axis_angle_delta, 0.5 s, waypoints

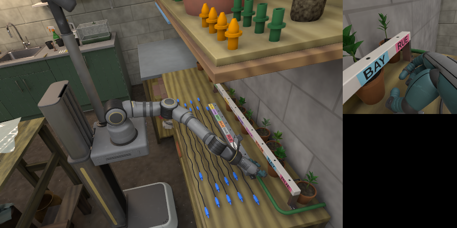R 645 -347 52, 77 11 -63, 14 -99 0, 11, tips 14 23 90, 14 56 91, 5 37 62. Base. Camera 271 -851 814, 5 80 -60, 98 -16 -13

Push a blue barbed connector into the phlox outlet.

position: 3.4 0.1 -2.6; gripper: 1.1; thumb: 0.0 -0.1 0.0; index: 0.0 0.0 0.0; middle: 0.0 0.0 0.0
base: 0.0 0.0 0.0
